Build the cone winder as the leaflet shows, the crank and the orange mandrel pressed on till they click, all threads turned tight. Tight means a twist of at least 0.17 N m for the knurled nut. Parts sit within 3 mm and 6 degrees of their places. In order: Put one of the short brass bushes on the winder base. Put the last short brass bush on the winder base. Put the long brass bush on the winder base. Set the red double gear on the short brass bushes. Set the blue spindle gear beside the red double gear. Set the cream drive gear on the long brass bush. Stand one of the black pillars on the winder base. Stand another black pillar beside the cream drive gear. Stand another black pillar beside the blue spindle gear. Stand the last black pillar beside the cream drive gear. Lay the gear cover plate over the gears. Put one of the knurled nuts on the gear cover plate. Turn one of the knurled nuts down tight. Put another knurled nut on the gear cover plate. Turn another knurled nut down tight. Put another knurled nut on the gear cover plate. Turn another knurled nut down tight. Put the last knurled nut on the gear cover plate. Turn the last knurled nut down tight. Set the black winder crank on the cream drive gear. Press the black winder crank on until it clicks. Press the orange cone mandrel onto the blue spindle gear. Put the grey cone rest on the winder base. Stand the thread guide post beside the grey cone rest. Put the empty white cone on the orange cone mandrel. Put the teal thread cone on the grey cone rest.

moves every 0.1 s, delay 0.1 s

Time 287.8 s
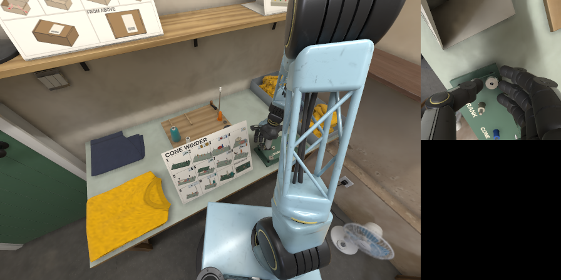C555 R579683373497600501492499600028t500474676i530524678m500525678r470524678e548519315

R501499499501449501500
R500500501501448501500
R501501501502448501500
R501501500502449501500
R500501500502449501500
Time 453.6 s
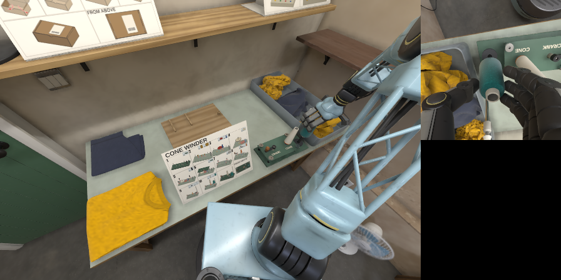C555 R643658386491599514403495476043t500467676i530530678m500534678r470530678e592519304

R499504499
R500505500
R500506500
R500507500
R500510500
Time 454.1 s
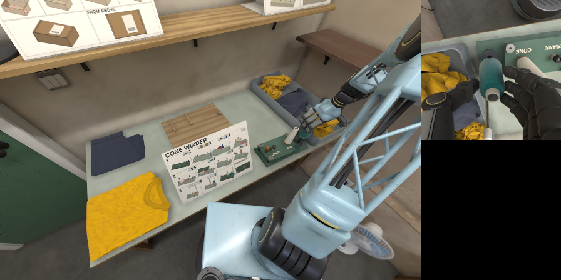C555 R643661386491599514403495475043t500467676i530530678m500534678r470530678e593520306

R500514500
R500518499e503507510
R500520499
R500521500
R500518500
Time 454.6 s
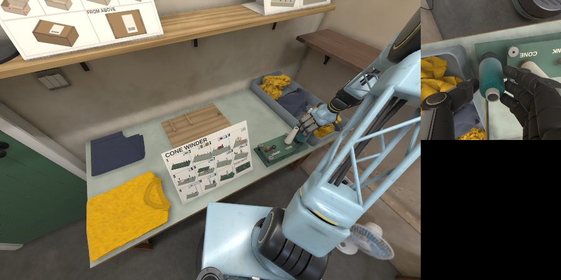C555 R643669386491599513403494476043t500467676i530530678m500534678r470530678e595523310

R500515500
R499511500
R500507500
R500503500
R500502499
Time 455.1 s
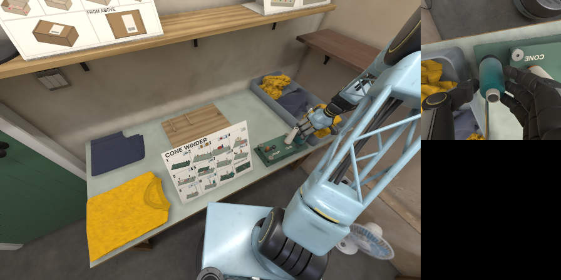C555 R643676386491599514403495475043t500468676i530530678m500534678r470530678e598525313

hold
hold
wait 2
R501500499
hold
R501502499m500497500
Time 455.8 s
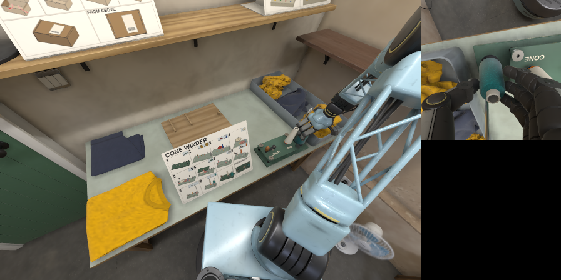C555 R643676386491599514403495475043t500468676i530530678m500534678r470530678e598526313

Rt500501500m500499500
Rt500499500m500501500
Ri500501500r500501500
Rt500498500i500502500m500501500r500502500
Rm500501500
Rt500496500i500504500m500503500r500504500
Rt500493500i500506500m500506500r500507500
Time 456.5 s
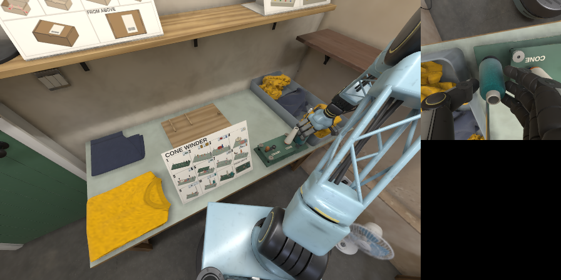C555 R643676386491599514403495476046t500466676i530532678m500536678r470531678e598526313

Rm500505500
Rm500502500
Rt500498500m500499500
Rm500498500
R500498500
R500491500
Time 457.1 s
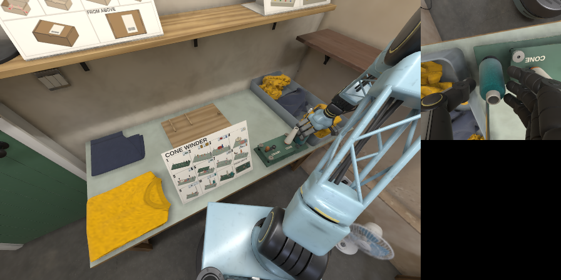C555 R643676386491599514403495476057t500460676i530538678m500539678r470538678e598526313

R500483500t500499500i500502500m500501500r500501500
R500472499t500495500i500505500m500504500r500505500
R499464497t500493500i500508500m500507500r500507500
R493459489
R486459479r500504500
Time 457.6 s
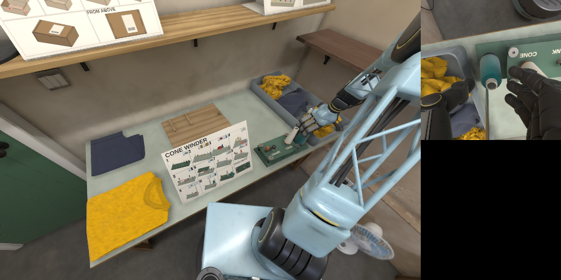C555 R643666385491599514403495476062t500456676i530542678m500542678r470542678e594521308

R482466471
R481474469
R483483473
R486488478
R489494483
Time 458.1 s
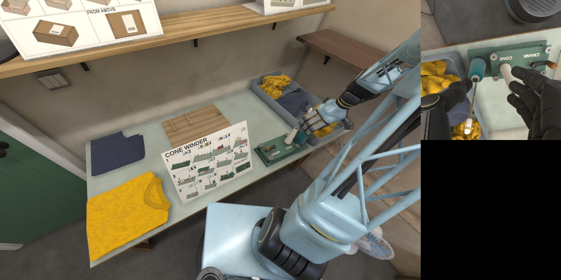C555 R634650372492599514403495476069t500453676i530545678m500545678r470545678e583511291

R492498488
R496500494
hold
hold
R499494495
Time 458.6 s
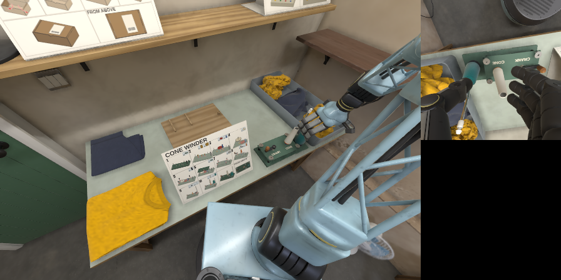C555 R631648367491599514403495476069t500453676i530545678m500545678r470545678e580509286

R497486489
R496477482
R495473479
R495474479
R495478482
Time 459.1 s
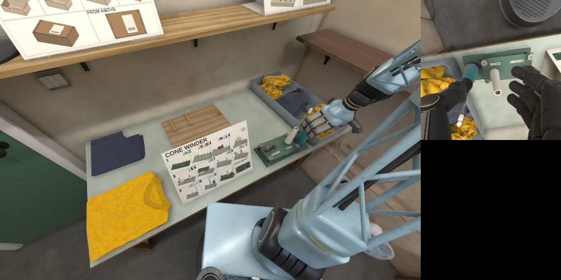C555 R629640361491599514403495476069t500453676i530545678m500545678r470545678e575506278

R497483487
R498488492
R499494495
hold
R500500500
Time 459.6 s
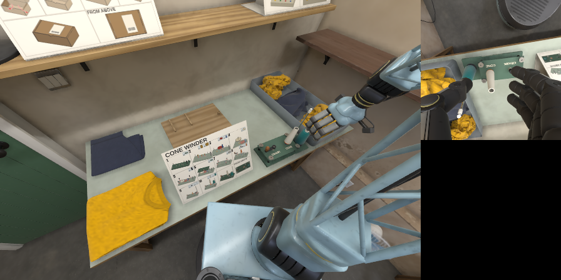C555 R628632354491599514403495476069t500453676i530545678m500545678r470545678e570504269

hold
hold
hold
hold
hold
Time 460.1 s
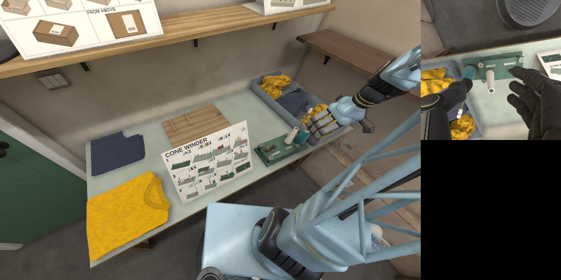C555 R628632354491599514403495476069t500453676i530545678m500545678r470545678e570504269

hold
hold
hold
